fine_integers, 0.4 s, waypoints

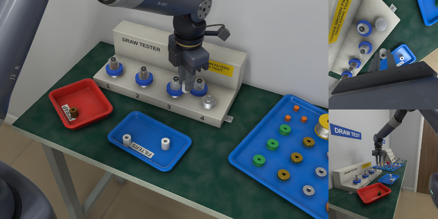R 586 -147 132, 0 0 -100, -47 -88 0, 20. Base. Camera -19 -460 722, 60 37 -71, 53 -85 0
58578,-14734,13210,-30423,7677,1,2039,0,0,0

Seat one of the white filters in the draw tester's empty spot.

63811,-19235,11014,-30281,8383,-152,1647,8,-9,-3
